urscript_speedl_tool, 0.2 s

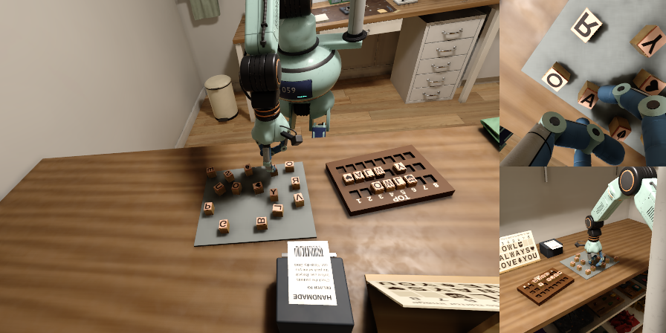R -14 480 522, 1 100 0, -99 1 -17, 39, tips 0 28 102, 23 13 147, -23 13 147. Camera 1356, -12 68 72, 98 17 0

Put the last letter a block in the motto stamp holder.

speedl(in_tool([-0.001, -0.005, 0.061, 0.00, 0.00, 0.02]), a=5)
rq_move(186)
set_thumb([0.000, 0.000, 0.000])
set_index([0.000, 0.000, 0.000])
set_middle([0.000, 0.000, 0.000])
